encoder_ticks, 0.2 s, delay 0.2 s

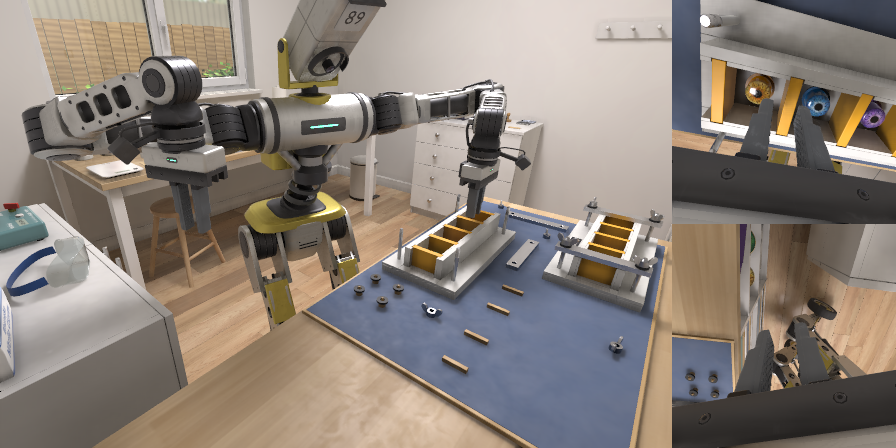R joints 121 81 -98 119 -74 108 92, 330 -350 201, 0 0 -100, -78 -62 0, 22. L joints 113 71 -111 125 -84 86 71, 347 281 96, 0 0 -100, 32 -95 0, 22. Torso joints 370. Base. Camera 904 -432 452, -78 46 -42, 50 86 1
3428,2965,936,3400,1208,3272,3093,22,3331,2858,784,3475,1096,3032,2859,22,370,0,0,2048

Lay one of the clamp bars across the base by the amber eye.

3428,2965,936,3399,1207,3272,3093,22,3367,2975,826,3387,1107,3138,2665,40,370,0,0,2048
